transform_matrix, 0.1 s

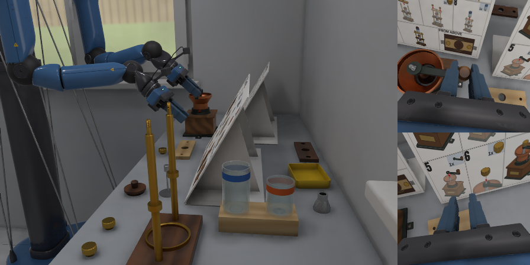R 532 -106 137, 75 -6 -66, -8 -100 0, 22. L 549 88 187, 71 8 -70, 1 -99 -10, 23. Base. Camera 765 -1145 397, -16 94 -28, 99 16 -3
right matrix: 0.656 -0.080 0.750 0.532 -0.056 -0.997 -0.057 -0.106 0.753 -0.005 -0.658 0.137; gripper: 0.022
left matrix: 0.700 0.013 0.714 0.549 -0.064 -0.995 0.081 0.088 0.711 -0.102 -0.696 0.187; gripper: 0.023
base: 0.000 0.000 0.000

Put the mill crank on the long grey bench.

right matrix: 0.657 -0.080 0.750 0.532 -0.056 -0.997 -0.057 -0.106 0.752 -0.004 -0.659 0.137
left matrix: 0.701 0.017 0.713 0.548 -0.014 -0.999 0.038 0.090 0.713 -0.036 -0.700 0.196; gripper: 0.000
